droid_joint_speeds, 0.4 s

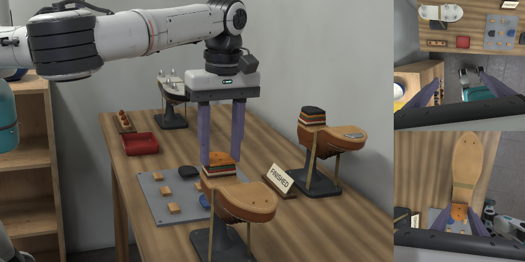R joints 116 71 -112 93 -82 92 121, 449 -442 187, 1 0 -100, -98 18 -1, 50. L joints 153 35 -111 100 141 -101 59, 336 161 430, 0 0 -100, 0 -100 0, 128. Torso joints 349. Camera 29 -1131 531, 44 83 -34, 88 -47 2

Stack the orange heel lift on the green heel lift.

[-0.01, 0.00, 0.00, 0.01, 0.00, -0.01, 0.00, 0.67, 0.00, 0.00, 0.00, 0.00, 0.00, 0.00, 0.00, 0.00, 0.000]
